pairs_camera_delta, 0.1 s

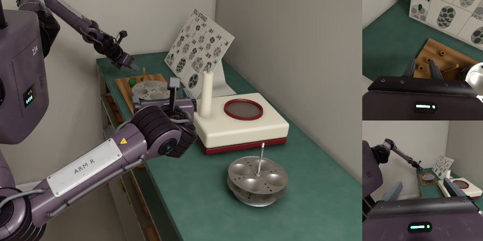R -48 -61 994, -19 -44 88, 98 -8 16, 110. L -210 -234 1830, 48 34 81, 71 39 -58, 36. Base. Camera 837, 4 -85 -52

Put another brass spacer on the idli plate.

R: position x=+0 y=+0 z=+0 rotation rx=+0.1 ry=+0.0 rz=+0.0 | L: position x=-2 y=+12 z=+8 grip=+1 | base forward=+0 left=+0 turn_left=+0.0
